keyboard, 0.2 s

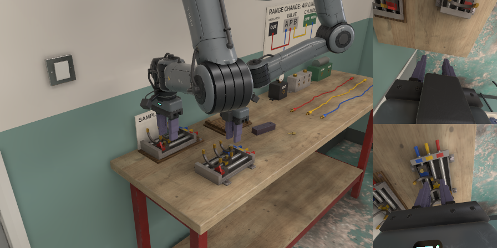R 155 576 1057, 0 100 0, 64 0 -77, 26. L -70 487 927, 0 100 1, 68 0 -73, 42. Base. Camera 692, -1 44 90, 100 3 0

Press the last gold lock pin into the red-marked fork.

R> d40 r4 w28 e5
